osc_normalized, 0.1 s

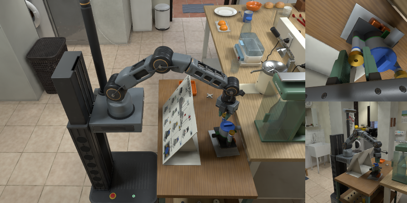R 615 -106 1046, 1 1 -100, 73 -68 0, 26. Base. Camera 301 -969 1964, -4 72 -69, 100 2 -4

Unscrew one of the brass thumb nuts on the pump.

[0.000, 0.000, 0.000, 0.000, 0.001, 0.361, 0.65, 0.000, 0.000, 0.000]
